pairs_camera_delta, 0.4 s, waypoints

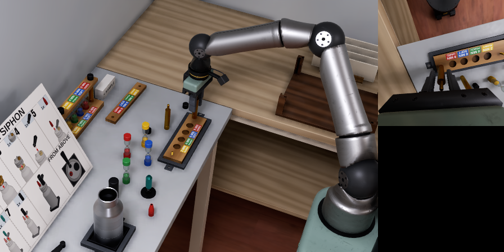R 21 -67 1999, -8 74 66, -50 55 -67, 28. Camera 1354, 8 -74 -67

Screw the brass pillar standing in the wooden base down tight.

position x=+0 y=+0 z=+0 grip=-27
